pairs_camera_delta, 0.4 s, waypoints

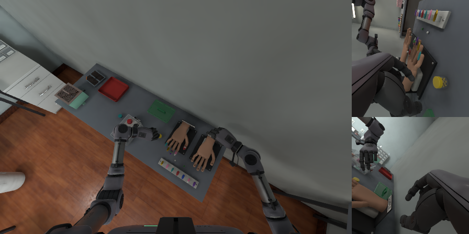R 206 105 722, -38 -12 92, -65 -67 -36, 18, tips 15 24 124, 22 69 125, 5 44 74, -11 40 66, -27 37 60. L -138 101 820, 45 -21 87, -83 -46 32, 27, tips 15 -17 124, 23 -76 126, 5 -43 74, -11 -40 66, -27 -38 59. Base. Head 0 69. Camera 898, 0 -36 -93

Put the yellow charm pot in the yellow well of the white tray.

R: position x=+0 y=+0 z=+0 rotation rx=+0.0 ry=-0.1 rz=+0.0 grip=-1 thumb thumb_x=+0 thumb_y=+0 thumb_z=+0 index index_x=+0 index_y=+0 index_z=+0 middle middle_x=+0 middle_y=+0 middle_z=+0 ring ring_x=+0 ring_y=+0 ring_z=+0 little little_x=+0 little_y=+0 little_z=+0 | L: position x=+22 y=+26 z=+38 rotation rx=-0.9 ry=+1.8 rz=+5.5 grip=+1 thumb thumb_x=+0 thumb_y=+0 thumb_z=+0 index index_x=+0 index_y=+0 index_z=+0 middle middle_x=+0 middle_y=+0 middle_z=+0 ring ring_x=+0 ring_y=-1 ring_z=+0 little little_x=+0 little_y=+0 little_z=+0 | base forward=+0 left=+0 turn_left=+0.0 | head pan=+0.0 tilt=-0.1
